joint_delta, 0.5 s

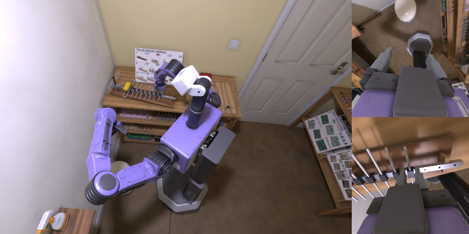R joints 125 -10 -19 94 48 -44 44, 522 -310 84, 0 0 -100, -91 -41 0, 25. L joints 170 53 27 126 -24 -94 73, 380 250 323, 0 0 -100, 0 -100 0, 94. Torso joints 786. Base. Camera -123 451 1233, 29 -47 -83, -80 -59 6

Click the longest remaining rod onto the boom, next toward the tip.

R544492492528503474508501 L502501499501500499501500 B500500500
